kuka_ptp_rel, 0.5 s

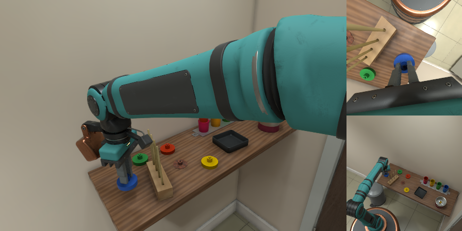R joints -5 -12 118 0 73 -28, 525 38 76, 0 0 -100, -54 84 0, 17. Base. Camera 93 217 458, 69 -58 -42, -66 -75 -6

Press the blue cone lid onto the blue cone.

PTP_REL {A1 3.44, A2 -0.51, A3 -11.31, A4 0.09, A5 11.67, A6 -5.74}
GRIP(10.8)
